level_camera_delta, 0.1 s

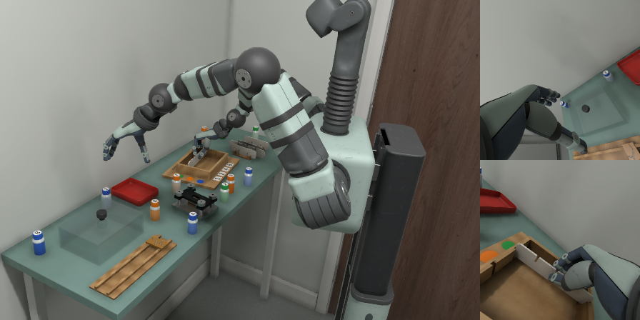R -95 773 1553, -20 95 -22, -92 -11 38, 0, tips 13 33 104, 20 44 105, 5 44 106, -9 37 47. L -246 554 1079, 0 100 0, 99 0 -15, 81, tips 13 10 103, 18 -89 104, 3 -89 105, -11 -90 102. Base. Camera 825, 3 45 89, 100 -8 0

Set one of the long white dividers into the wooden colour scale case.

R500505500500500500501t498511496i499496499m499495497r500500500 L500500500500500500500
